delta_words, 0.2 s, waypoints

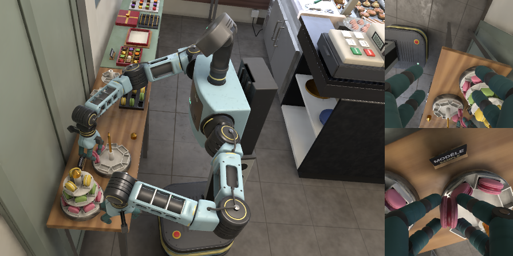R -289 1087 833, 1 100 1, 35 -2 93, 17, tips 18 -16 131, 19 17 131, -19 17 131, -19 -17 131. L -120 962 508, -6 98 20, -96 0 -28, 63, tips 19 40 131, 19 -40 131, -19 -40 131, -19 40 131. Base. Camera 1203, 8 73 68, 99 -11 0

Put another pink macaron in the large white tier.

R right 35 down 17 near 29 ccw 3 close 15t500503498i500496499m500497498r500504498 L right 0t500500500i500500500m500500500r500500500 B500500500
